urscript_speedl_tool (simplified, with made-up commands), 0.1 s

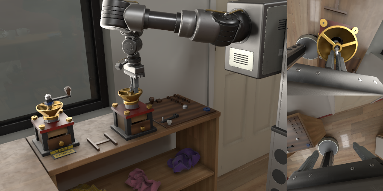R 532 307 1769, 0 100 0, 86 0 52, 110. L -63 481 1380, 0 100 1, -51 -1 86, 8. Base. Camera 674, -2 35 94, 100 5 0

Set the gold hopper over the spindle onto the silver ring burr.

right: speedl(in_tool([0.000, 0.000, 0.000, 0.00, 0.00, 0.00]), a=5)
right: rq_move(0)
left: speedl(in_tool([-0.014, 0.003, 0.000, 0.00, 0.00, 0.00]), a=5)
left: rq_move(255)
set_base([0.000, 0.000, 0.00])
